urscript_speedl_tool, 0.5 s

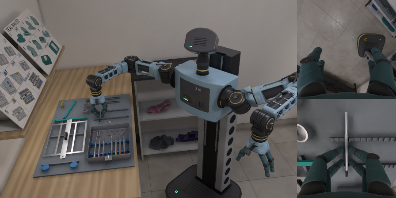R -354 951 1448, 0 100 0, 100 0 9, 9, tips 19 -13 131, 19 12 131, -19 13 131, -19 -13 131. L 384 869 885, 0 100 0, -67 0 74, 112, tips 19 66 131, 19 -66 131, -19 -66 131, -19 66 131. Base. Camera 980, -3 51 86, 100 6 0

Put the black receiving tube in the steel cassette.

speedl(in_tool([0.000, 0.000, 0.000, 0.00, 0.00, 0.00]), a=5) # right
rq_move(255) # right
set_thumb([0.000, 0.012, 0.000]) # right
set_index([0.000, -0.011, 0.000]) # right
set_middle([0.000, -0.011, 0.001]) # right
set_ring([0.000, 0.011, 0.000]) # right
speedl(in_tool([0.000, 0.000, 0.000, 0.00, 0.00, 0.00]), a=5) # left
rq_move(0) # left
set_thumb([0.000, 0.000, 0.000]) # left
set_index([0.000, 0.000, 0.000]) # left
set_middle([0.000, 0.000, 0.000]) # left
set_ring([0.000, 0.000, 0.000]) # left
set_base([0.000, 0.000, 0.000])
